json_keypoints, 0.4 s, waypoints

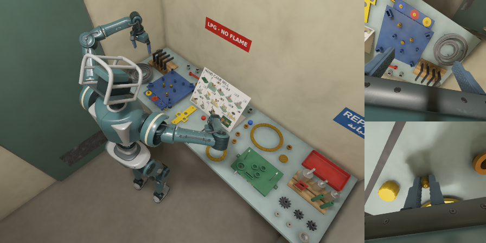R 386 -401 859, 1 0 -100, 55 -83 0, 15. L 503 221 1286, 0 0 -100, 0 100 0, 110. Base. Camera -346 -629 2153, 47 30 -83, 52 -85 -2
{"right": {"points": [385.0, -401.3, 979.3, 376.1, -386.7, 859.2, 395.7, -416.2, 859.4]}, "left": {"points": [502.7, 220.6, 1405.6, 502.7, 285.7, 1285.6, 502.8, 155.7, 1285.5]}, "base": [0.0, 0.0, 0.000]}

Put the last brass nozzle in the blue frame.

{"right": {"points": [386.0, -398.3, 994.3, 378.7, -386.1, 874.2, 395.3, -411.1, 874.4]}, "base": [0.1, -0.1, 0.000]}
